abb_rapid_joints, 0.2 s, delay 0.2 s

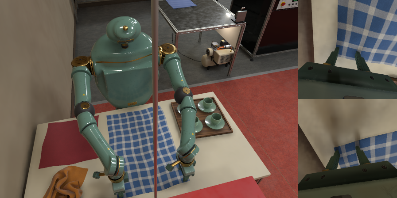R joints 98 6 -106 32 -106 93 -92, 680 -152 816, 0 0 -100, -100 1 0, 50. L joints 92 3 -79 26 108 -102 -36, 682 150 814, -1 -1 -100, -100 -1 1, 50. Torso joints 234. Base. Camera 1114 -101 1774, -71 16 -69, 24 97 -2
T_ROB_R: MoveAbsJ [98.2,6.0,-105.6,31.6,-106.2,92.8,-92.0], vmax, fine, tool0;
T_ROB_R: g_MoveTo 50.3;
T_ROB_L: MoveAbsJ [91.6,3.4,-78.8,25.7,108.2,-102.3,-35.7], vmax, fine, tool0;
T_ROB_L: g_MoveTo 49.9;
Set_torso [233.6];
Set_base [0.0,0.0,0.0];

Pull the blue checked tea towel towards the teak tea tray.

T_ROB_R: MoveAbsJ [98.0,5.8,-105.6,31.0,-106.2,92.7,-92.3], vmax, fine, tool0;
T_ROB_L: MoveAbsJ [91.5,3.2,-78.8,25.3,108.2,-102.3,-36.0], vmax, fine, tool0;
